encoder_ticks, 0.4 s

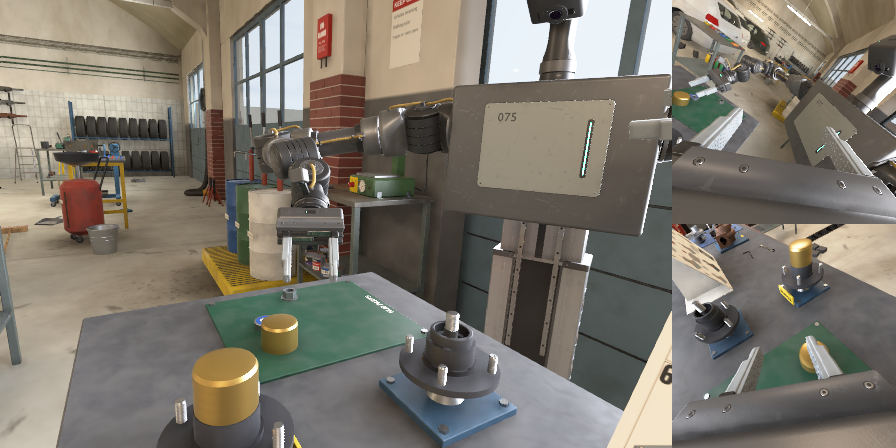R joints 65 66 -74 129 -35 -24 -87, 526 -232 112, 62 53 -58, 65 -76 0, 60. L joints 46 45 -6 129 -59 47 -68, 349 159 357, -29 -95 -7, -89 24 38, 110. Torso joints 716. Base. Camera 963 131 314, -79 -57 -21, -59 81 3
2790,2797,1205,3517,1654,1772,1053,60,2575,2564,1978,3518,1382,2586,1270,110,716,0,0,2048

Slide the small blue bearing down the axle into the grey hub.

2654,2864,1195,3442,1830,1779,927,60,2575,2565,1978,3518,1382,2586,1270,110,716,0,0,2048
